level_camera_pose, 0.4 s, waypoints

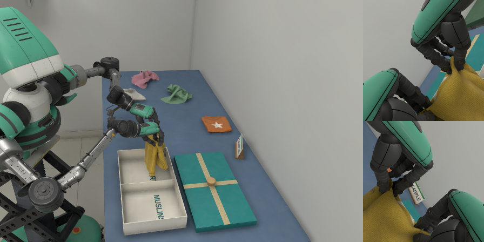R -56 784 1101, 38 91 16, 67 -39 63, 1, tips 16 38 125, 22 53 127, 4 54 125, -13 48 121, -28 49 109. L -77 785 1190, 40 91 2, -87 38 33, 2, tips 16 -37 124, 22 -54 127, 3 -54 126, -12 -43 119, -27 -49 109. Base. Camera 990, 4 52 85, 100 -7 0
R486696525538591516567461563001t500500500i500500500m500500500r500500500l500500500 L481696548540591502413538533002t500500500i500500500m500500500r500500500l500500500 B500500500

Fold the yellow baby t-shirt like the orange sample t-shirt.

R482698524541590516565459564000t505542476i497472486m501488494 L477698547544590502415540534000t505459476i497527487m501512494r500501499l500499500
